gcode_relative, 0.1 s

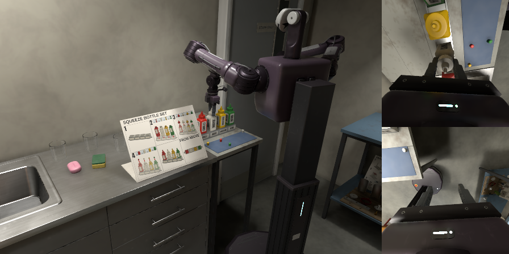R 402 -240 207, 0 0 -100, 26 -97 0, 64. L 500 165 154, 0 0 -100, -100 2 0, 38. Base. Camera -947 912 751, 85 -36 -39, -38 -92 1

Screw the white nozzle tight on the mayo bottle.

T2 G91 G1 X0.0 Y0.0 Z0.0 A0.0 B0.0 C0.0 S52.7
